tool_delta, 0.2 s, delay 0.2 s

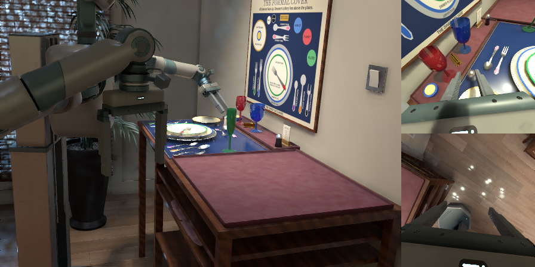R -135 310 885, 0 100 0, -75 0 -67, 128. L 146 445 2180, 58 69 -43, -60 0 -80, 43. Base. Camera 532, 1 26 97, 100 -4 0

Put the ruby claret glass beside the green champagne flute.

R500500500500500500500 L538450431535516472500 B500500500
